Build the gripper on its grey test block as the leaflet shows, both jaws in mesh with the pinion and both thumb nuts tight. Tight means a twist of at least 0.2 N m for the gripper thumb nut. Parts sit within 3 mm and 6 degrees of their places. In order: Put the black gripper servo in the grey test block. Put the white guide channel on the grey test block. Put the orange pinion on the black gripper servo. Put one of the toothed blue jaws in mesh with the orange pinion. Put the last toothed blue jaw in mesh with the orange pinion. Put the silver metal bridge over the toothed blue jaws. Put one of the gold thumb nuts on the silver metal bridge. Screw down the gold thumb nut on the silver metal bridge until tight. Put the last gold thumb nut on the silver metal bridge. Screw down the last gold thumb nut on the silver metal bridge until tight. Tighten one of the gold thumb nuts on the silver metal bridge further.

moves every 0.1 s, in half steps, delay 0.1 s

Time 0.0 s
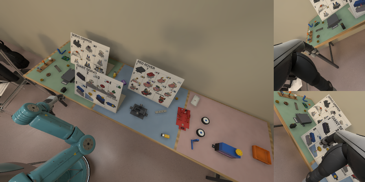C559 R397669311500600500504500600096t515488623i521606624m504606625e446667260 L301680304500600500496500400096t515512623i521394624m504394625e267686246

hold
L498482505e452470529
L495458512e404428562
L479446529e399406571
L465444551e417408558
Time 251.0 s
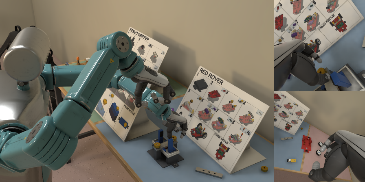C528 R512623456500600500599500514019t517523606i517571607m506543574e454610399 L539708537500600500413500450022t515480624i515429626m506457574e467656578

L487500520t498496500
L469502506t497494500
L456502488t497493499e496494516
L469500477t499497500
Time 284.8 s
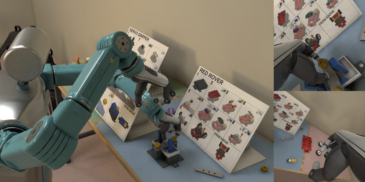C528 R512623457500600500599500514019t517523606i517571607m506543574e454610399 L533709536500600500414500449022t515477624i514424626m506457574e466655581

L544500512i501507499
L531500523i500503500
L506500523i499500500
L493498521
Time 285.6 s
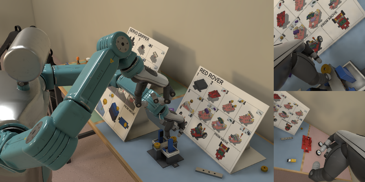C528 R512623457500600500599500514019t517523606i517571607m506543574e454610399 L535709539500600500414500450020t515478625i515428626m506457574e465656583

L495500479
L508500477t501501500i500503500
L513500480i501505500
L531500494i502507500e504494475
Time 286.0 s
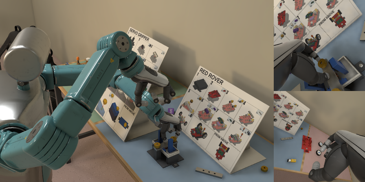C528 R512623457500600500599500514019t517523606i517571607m506543574e454610399 L533709536500600500414500449022t514477624i514424626m506457574e466656581

L544500512i501508499e504494480
L530498520i500503499
L506500519i499500500
L497500514i500498500
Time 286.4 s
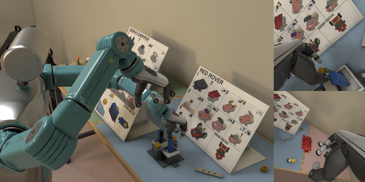C528 R512623456500600500599500514019t517523606i517571607m506543574e454610399 L539709537500600500413500450021t516480624i515431625m506457574e467656578

hold
Lt497496500
L502500505
L501500507t496495499
L498500512
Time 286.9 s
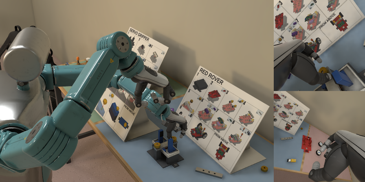C528 R512623456500600500599500514019t517523606i517571607m506543574e454610399 L539709538500600500413500450023t518481625i516429625m506457574e466656579

L489502517t495494499
L468502508t494493499
L456500493
L470500480t499498499
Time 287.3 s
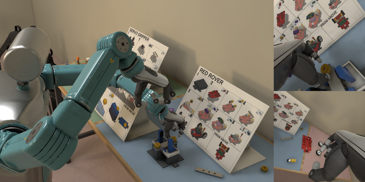C528 R512623457500600500599500514019t517523606i517571607m506543574e454610399 L536709539500600500414500450019t514477624i516429625m506457574e466656582

L493500478t502502500
L508500477t503503501i500503500
L514500478i500505500
L531500494i501507500
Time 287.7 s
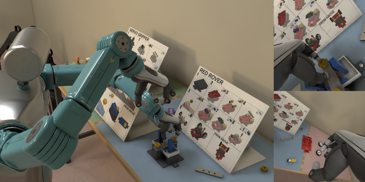C528 R512623457500600500599500514019t517523606i517571607m506543574e454610399 L533709536500600500414500449021t514476624i514424626m506457574e466656581

L544500512i501508499
L529500522i500503500e503494495
L505500521i500499500
L493500521t499499499
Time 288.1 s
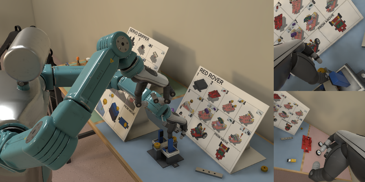C528 R512623456500600500599500514019t517523606i517571607m506543574e454610399 L539709536500600500413499450020t516479625i516431625m506457574e467656577

L487502520
L469502506t496496499
L456500490t496495499
L470498480t499498500
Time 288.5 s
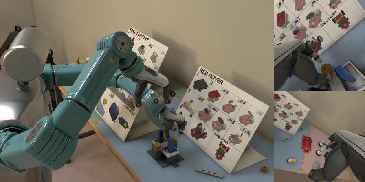C528 R512623457500600500599500514019t517523606i517571607m506543574e454610399 L535709539500600500414500450021t515478624i515429626m506457574e465656583

L495500479
L508502477t501500500
L513500480i500505499
L529500493i501507499
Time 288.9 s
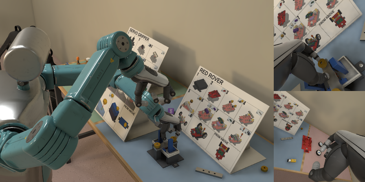C528 R512623457500600500599500514019t517523606i517571607m506543574e454610399 L534709535500600500414500449022t514477624i514423626m506457574e466656580

L544500512i501508499
L530500520i500503500
L505500521i500499500
L493500521e496492525
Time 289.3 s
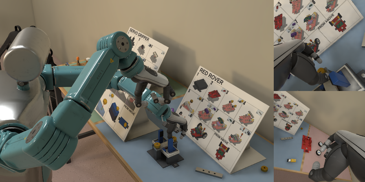C528 R512623456500600500599500514019t517523606i517571607m506543574e454610399 L539709537500600500413500450021t516480624i515430625m506457574e467656578

L487500520
L471500507
L457500491t496495499
L468500479t499498500
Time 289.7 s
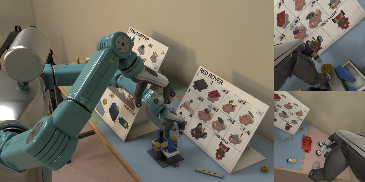C528 R512623457500600500599500514019t517523606i517571607m506543574e454610399 L536709539500600500414500450021t516479624i515429625m506457574e466656582

L493500478
L508500477t501501500i500503500
L513500480i501505500
L531500494i501507500
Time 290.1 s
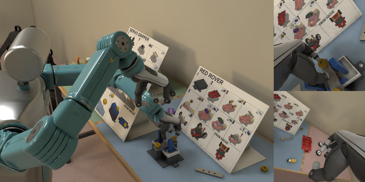C528 R512623457500600500599500514019t517523606i517571607m506543574e454610399 L533709536500600500414500449022t515477624i514424626m506457574e466656581

L544500512i501508499
L530500520i500503499
L505500521i499500500
L493500521i499498500
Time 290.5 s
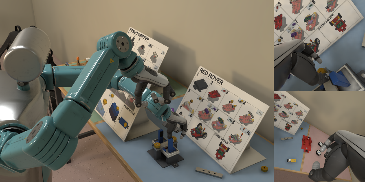C528 R512623456500600500599500514019t517523606i517571607m506543574e454610399 L539709537500600500413500450021t516480624i516431625m506457574e467656578

L487502520t498497500
L469502506t496496500e494494524
L456500490t495495500
L470498480t498498500
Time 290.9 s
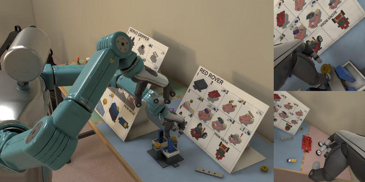C528 R512623457500600500599500514019t517523606i517571607m506543574e454610399 L536709539500600500414500450021t516479624i515429625m506457574e466656582

L495500479t501500500
L508502477t501501500
L511500479i501505500
L529500493i502507500
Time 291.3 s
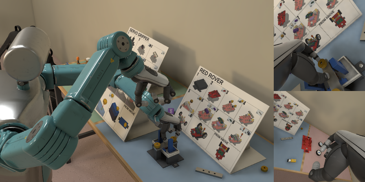C528 R513623457500600500599500514019t517523606i517571607m506543574e454610399 L533709536500600500414500449022t515477624i514424625m506457574e466656581

L544500512i502508500
L532500521i500503500
L508500520i499500500
L497500514i499498500
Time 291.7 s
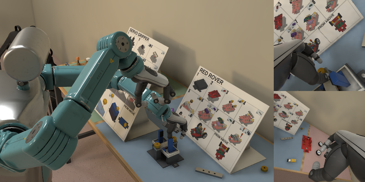C528 R512623456500600500599500514019t517523606i517571607m506543574e454610399 L540709536500600500413500450021t515480625i516431626m506457574e467656577

Lt499496500
Lt497495499
hold
L499500506t496494499
L495500513t495494499
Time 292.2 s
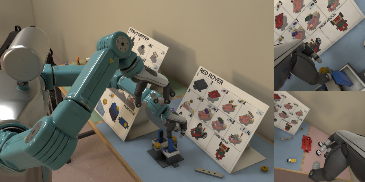C528 R512623456500600500599500514019t517523606i517571607m506543574e454610399 L539709538500600500413500450023t518481625i515429626m506457574e466656579

L489500517t495493499
L471500507t494493499
L457500491e496494520
L470500480t499498500
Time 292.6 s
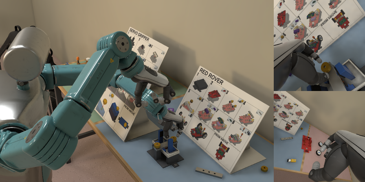C528 R512623457500600500599500514019t517523606i517571607m506543574e454610399 L535709539500600500414500450017t513475624i515429626m506457574e466656582

L495500479t502502500
L508500477t503503500
L511500479t502503500i501505499
L529500493i501507499
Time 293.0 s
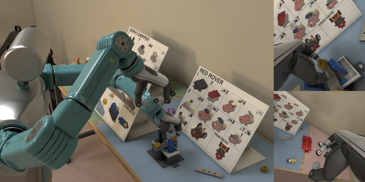C528 R512623457500600500599500514019t517523606i517571607m506543574e454610399 L533709535500600500414500449021t514476624i514424626m506457574e466656581

L544500512i501508499
L532500521i501503500
L505500521i500499500
L493500521t500498500
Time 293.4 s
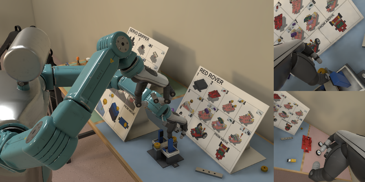C528 R512623456500600500599500514019t517523606i517571607m506543574e454610399 L539709537500600500413500450021t516480624i516430625m506457574e467656577

L487502520
L469502506t497496500
L456500490t497495499e496494520
L470500480t499498500
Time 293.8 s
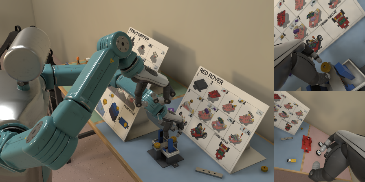C528 R512623457500600500599500514019t517523606i517571607m506543574e454610399 L533709538500600500414500450020t515478624i515429625m506457574e465656583

L495500479
L508500477t500501500i500503500
L513500480i500505500
L529500493i501507500
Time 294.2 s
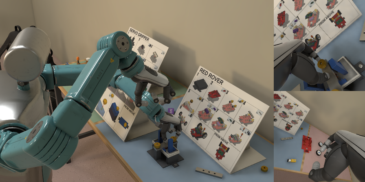C528 R512623457500600500599500514019t517523606i517571607m506543574e454610399 L534709535500600500414500449022t515477624i514424626m506457574e466656581

L544500512i501508499
L530500520i501503499
L505500521i500499500
L493500521
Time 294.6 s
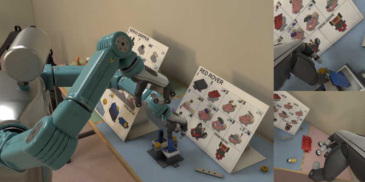C528 R512623456500600500599500514019t517523606i517571607m506543574e454610399 L539709537500600500413500450021t516480624i516431625m506457574e467656577

L487500520t498497500
L469500506t497496500
L456500490t497494500e495494518
L470500480t499498500
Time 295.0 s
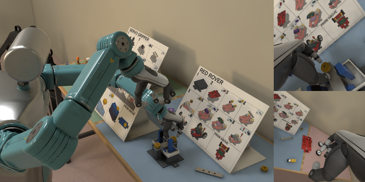C528 R512623457500600500599500514019t517523606i517571607m506543574e454610399 L534709539500600500414500450020t515478625i515429626m506457574e466656582

L495500479
L508502477t500501500
L514500478i501505499
L529500493i501507499
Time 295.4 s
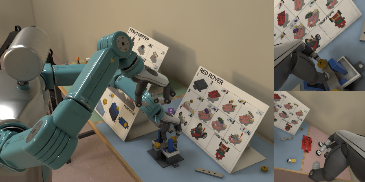C528 R513623457500600500599500514019t517523606i517571607m506543574e454610399 L534709535500600500414500449022t514477625i514424626m506457574e466656581

L544500512t501501500i501508499
L531500523i500503500
L505500521i500499500
L491500520
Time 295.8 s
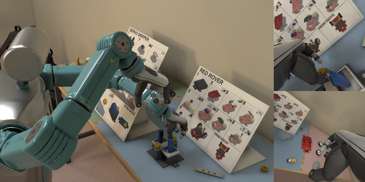C528 R512623456500600500599500514019t517523606i517571607m506543574e454610399 L539709537500600500413500450022t517480625i516430625m506457574e467656577

L487502520t498496499
L469502506t497495499
L456500488t496494499e497494519
L471500478t499498500
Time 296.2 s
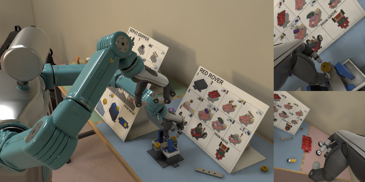C528 R512623457500600500599500514019t517523606i517571607m506543574e454610399 L534709539500600500414500450020t515478624i516429625m506457574e466656582

L495500479t500501500
L507500479
L511500479i500505500
L529500493i501507500
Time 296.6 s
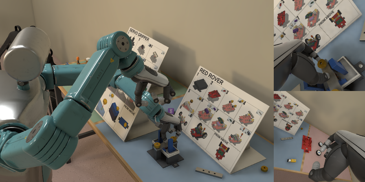C528 R512623457500600500599500514019t517523606i517571607m506543574e454610399 L534709535500600500414500449022t515478624i515424626m506457574e466656580

L544500512i501508499
L532500521i500503499
L506500519i500499500
L497500514t500498500
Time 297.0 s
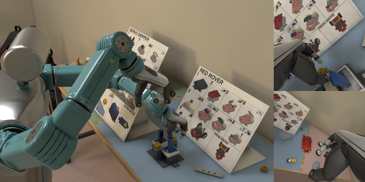C528 R512623456500600500599500514019t517523606i517571607m506543574e454610399 L539709537500600500413500450021t516480624i515431625m506457574e467656577

hold
Lt497496500
L500500504t496495500
Lt497497500
L492500502t498492498i500506499
L484500500500498500500t498485496i501513497m500500497
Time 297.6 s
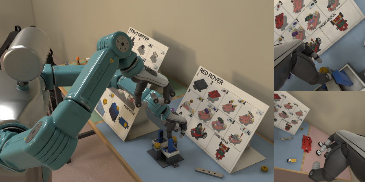C528 R512623456500600500599500514019t517523606i517571607m506543574e454610399 L539709538500600500413500450023t518481625i516429625m506457574e466656579

L485500499500486500500t500480495i502518495
L489500499500474500500t499485496i501513496m500500497
L496500500502470501500t497504501i499492502m500500502
L496500498502470501500i499490502
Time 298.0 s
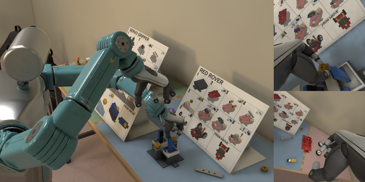C528 R513623456500600500599500514019t517523606i517571607m506543574e454610399 L536709537500600500420500440010t517472623i516437624m506457571e467657576

L498498499500470500500t497506502i499490502
L500500500500474500500t499503501i500496501m500500502e503494472
L500500500500484500500i500501500
Lt501499500
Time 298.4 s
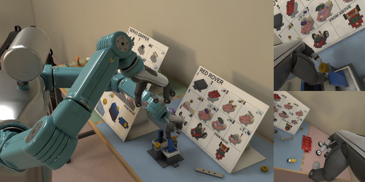C528 R512623457500600500599500514019t517523606i517571607m506543574e454610399 L536709537500600500434500425020t514478625i515428626m506457574e468656571

hold
L500500500
Lt500496500i499503500
Lt500494500i500505500
Lt500494500i500506500
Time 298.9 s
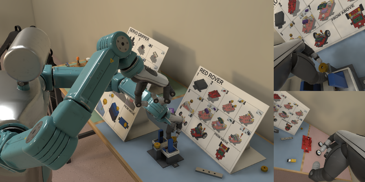C528 R512623457500600500599500514019t517523606i517571607m506543574e454610399 L536709537500600500435500424016t515475625i515431626m506457574e468656571

Lt500494500i500506500
Lt500497500i500506500
Lt500498499i500502499
Lt501493498i501506498m500500499
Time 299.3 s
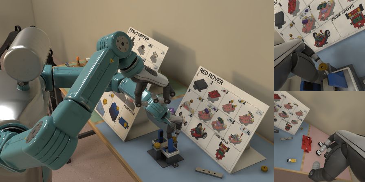C528 R512623457500600500599500514019t517523606i517571607m506543574e454610399 L536709537500600500435500424010t515471625i515435626m506457574e468656571

Lt501488496i502511496m500500497
Lt501485496i502513496
Lm500500497
Lm500500497
Lm500500497
Lm500500497
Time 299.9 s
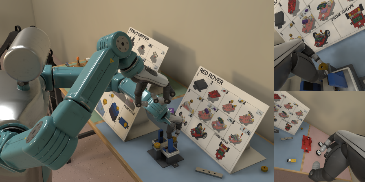C528 R512623457500600500599500514019t517523606i517571607m506543574e454610399 L536709537500600500435500424008t515470624i516436625m506457570e468656571

L500500500500504500500t501483495i502516495m500500497
L500500500500520500500t503471489i505527489m500500497
L500500500500538500500t504463483i506535483m500500497
L500500500500548500500t504463482i507535482m500500497
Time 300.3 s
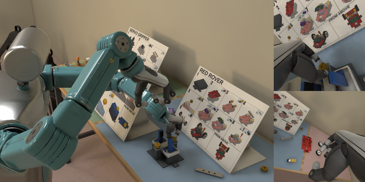C528 R512623456500600500599500514019t517523606i517571607m506543574e454610399 L536709537500600500427500431007t516469624i515437625m506457567e468656573

L500500500500550500500t503463482i507535482
L502500501500550500500m500499498
L503500499500550500500i507536482e488494544
L501500498498550499500
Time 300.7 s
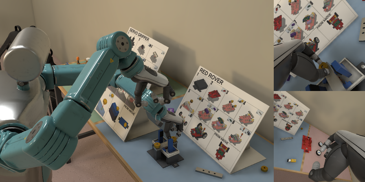C528 R512623457500600500599500514019t517523606i517571607m506543574e454610399 L536709538500600501406500465007t520469624i515437625m506456564e465656585

L501500498497548501500t498464483m500499499
L502500496499530502500
L502500496500512500500
hold
